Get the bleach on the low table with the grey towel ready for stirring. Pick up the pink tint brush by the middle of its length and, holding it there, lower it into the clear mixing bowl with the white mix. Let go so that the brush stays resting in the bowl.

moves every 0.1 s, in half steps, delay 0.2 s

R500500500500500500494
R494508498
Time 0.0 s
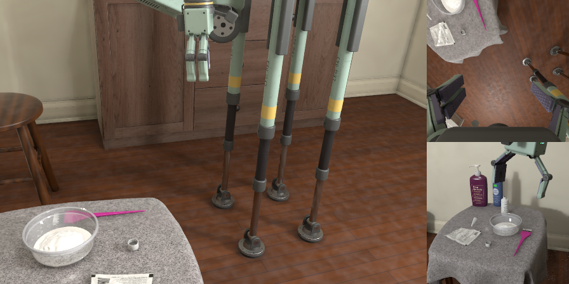C527 R497574480509599489511510599120e425527548

R483518494497498501481
R467536486493494506500
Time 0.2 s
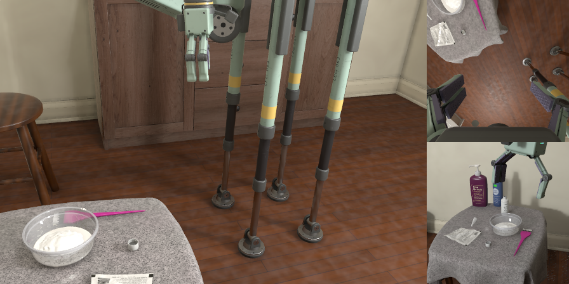C527 R497575480509599489511510599117e425527548

R451556476487490512475
R442570472480490518500
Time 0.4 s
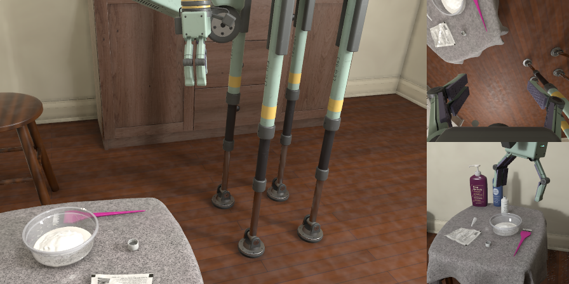C527 R494577479509599488510512599107e424528548

R436574472477490523473
R433580469478488526500e487524529
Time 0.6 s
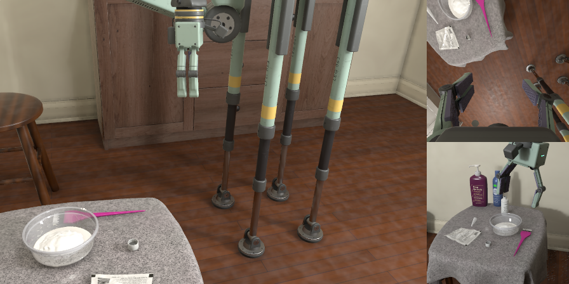C527 R489584476505598483505517598090e423531550

R433582469483488524470e490526522
R430588470489488519500e490532516
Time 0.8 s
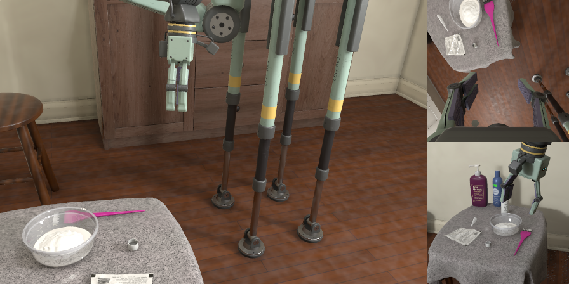C527 R482591473497597475500525597076e421535553

R430590470496488516469e488538509
R433592469499486515500e491540501
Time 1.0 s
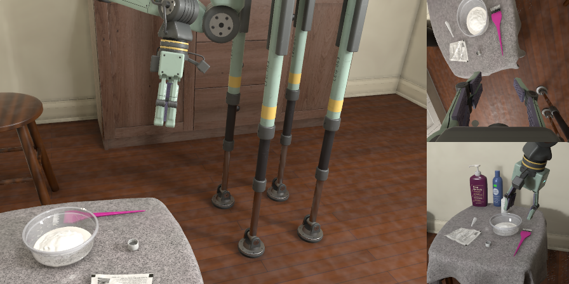C527 R475600470490595470494530595059e420537555

R436594472499486515483e492542497
R439590474500488513500e493540495
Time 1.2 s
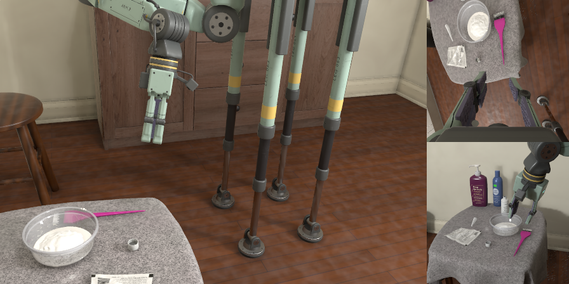C527 R468610467487594469488530595041e419541556

R445586476500488511500e497538490
R456572480501490509500e496534494
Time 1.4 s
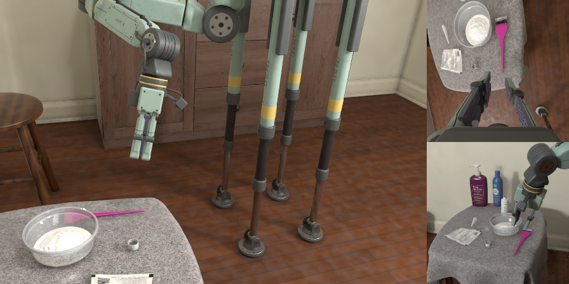C527 R461620464484593468482529594029e418546556

R471550487501494504500e497524497
R483528494499496502500
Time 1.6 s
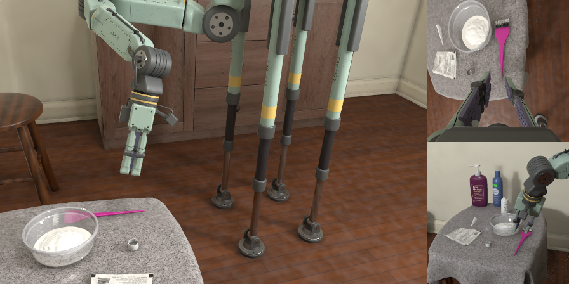C527 R456629462482593468477528593029e418550555

R492512497
hold
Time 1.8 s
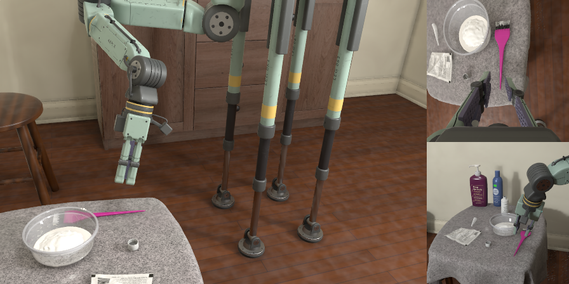C527 R453633461482593468475527593029e418553554

hold
R491502495506500500500
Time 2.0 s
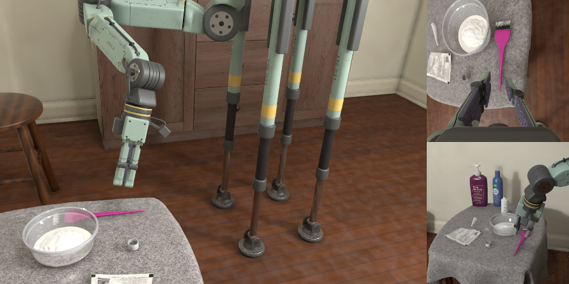C527 R453634460482593467474528592029e417553555

R481508489514500497500
R467514479522502493500
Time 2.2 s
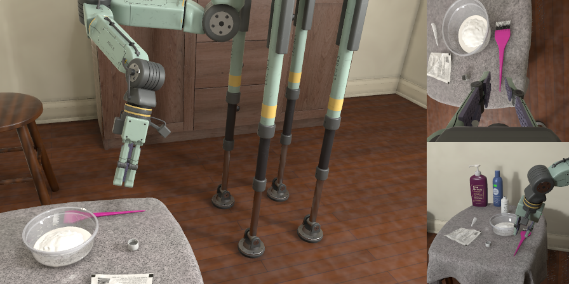C527 R453634460482593467474527593029e417553555

R460520475528502493500
R457532472531500492500e514508439
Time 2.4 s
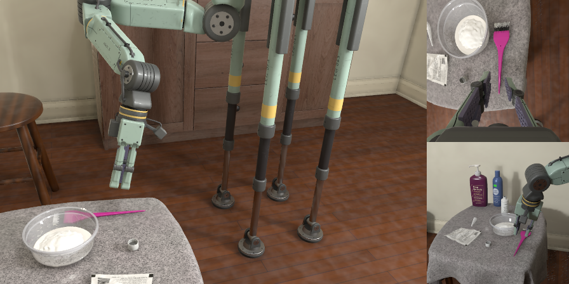C527 R450635459483595473474522594029e418553553

R460544475529500491500e515516442
R468554482521500495500
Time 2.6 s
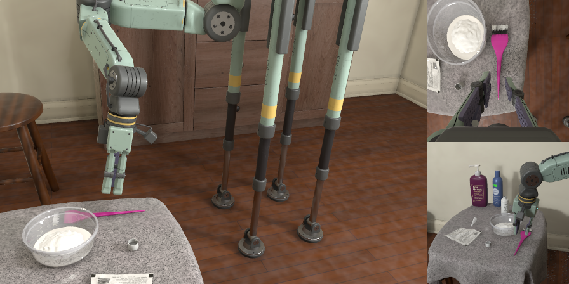C527 R446637456486598484475512596029e419554548

R481558489511500498500
R491552495504500499500
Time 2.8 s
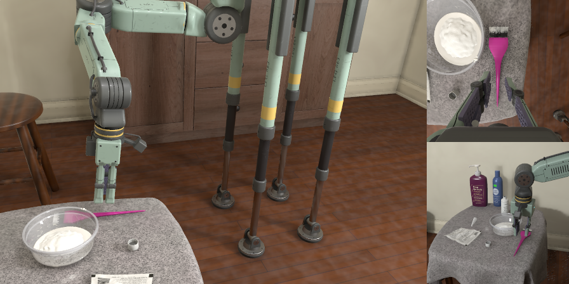C527 R441642454489599494476503597029e420555541

R496542499
R500528500
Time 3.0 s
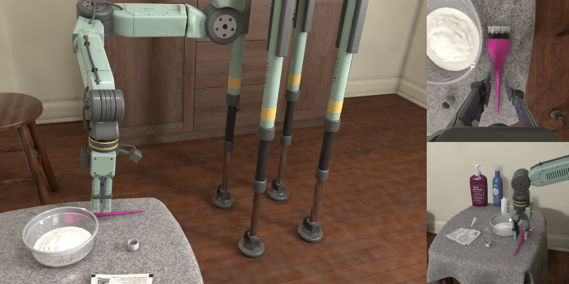C527 R440648453490599497476500597029e421559537

R502520501500500500500
R500510500e502498494
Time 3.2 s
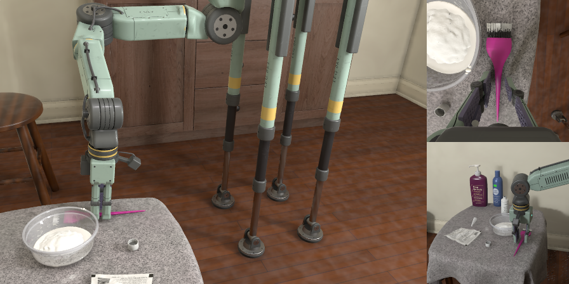C527 R440652453490599497476500597029e422562536

hold
hold
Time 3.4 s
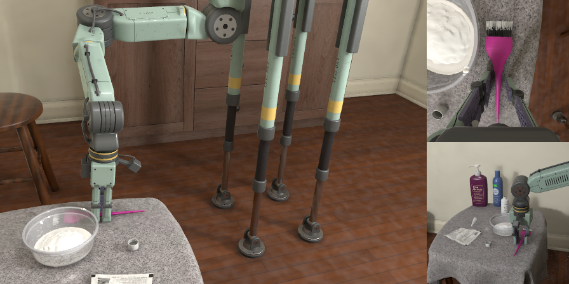C527 R440653453490599497476500597029e422563536

hold
hold
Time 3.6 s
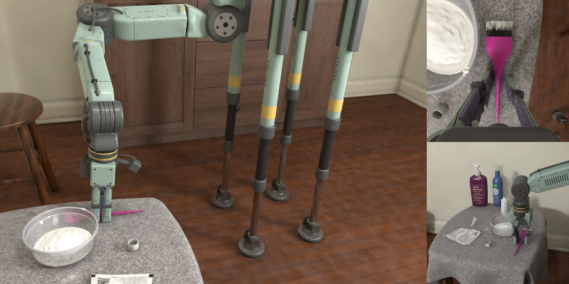C527 R440653452490599497476500597029e422562536

hold
hold
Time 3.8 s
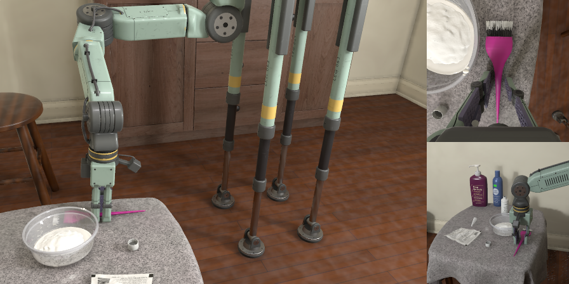C527 R440653453490599497476500597029e422562536

hold
hold
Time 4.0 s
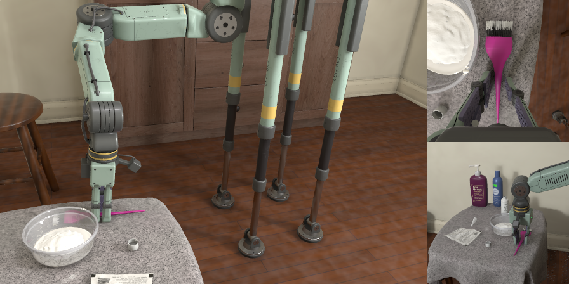C527 R440653453490599497476500597029e422563536

R500506500500500500490
R500506500500500500490
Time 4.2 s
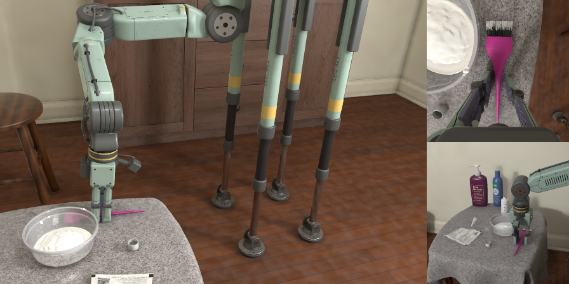C527 R440653453490599497476500597029e422563536

R500506500502500501490
R499506502501500503490
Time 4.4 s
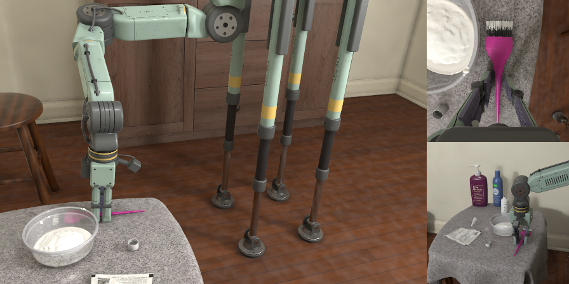C527 R440653452490599497476501597026e422563536

R501506503501500503491
R501506503500500500492
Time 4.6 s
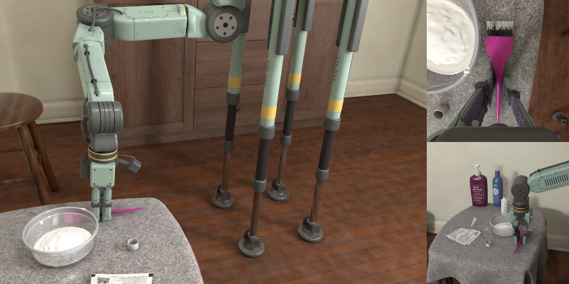C527 R440653452490599497476500597018e422563536

R499506502
hold
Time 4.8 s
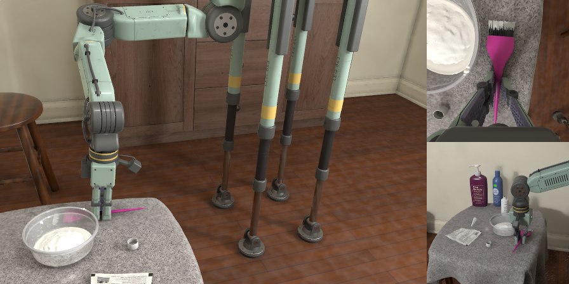C527 R440653452490599497476500597013e422563536

R499504504
R493494508
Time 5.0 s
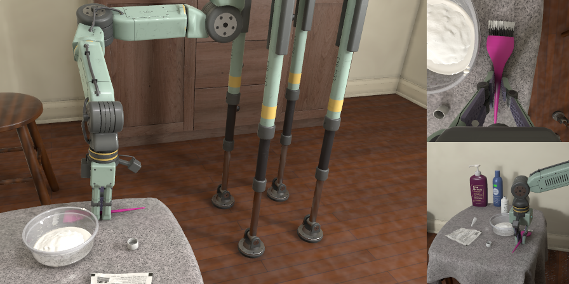C527 R440653452490599497476501597012e422563536

R486478514
R481452517
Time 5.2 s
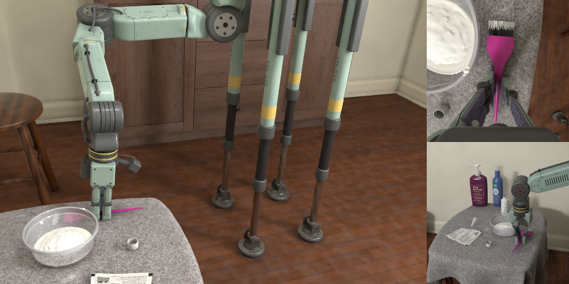C527 R440653453490599497476501597012e422563536

R484428513501500498500e493458525
R494410498502498494500e499454508
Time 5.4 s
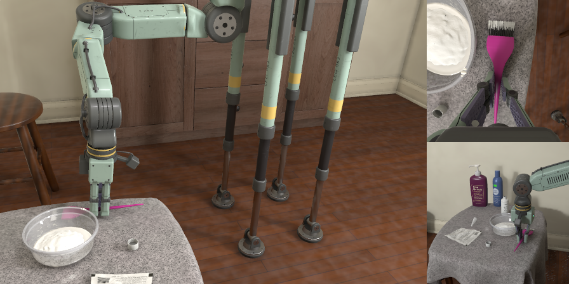C527 R438651454490599497476500597012e421562538

R505408474503498492500e507458488
R516434438505496487500e519484449
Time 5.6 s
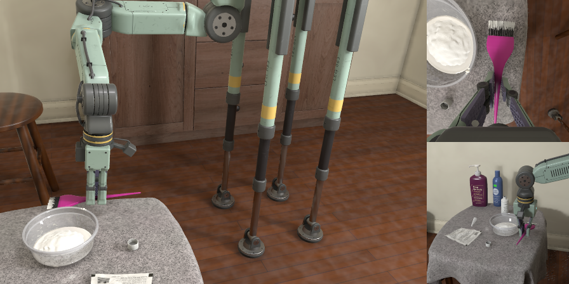C527 R437642455491600497475501597012e420558541

R525468409506494483500e531512415
R528490400505494481500e539524406
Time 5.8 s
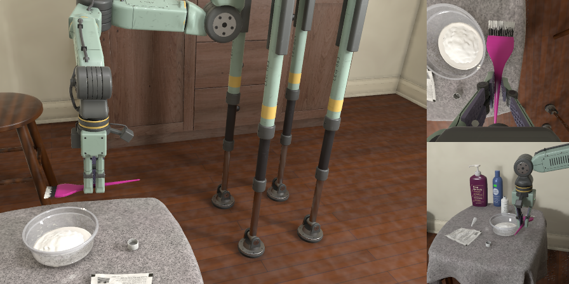C527 R438633452494600498474501597012e421553540

R527496408504496484500
R519498430502498488500
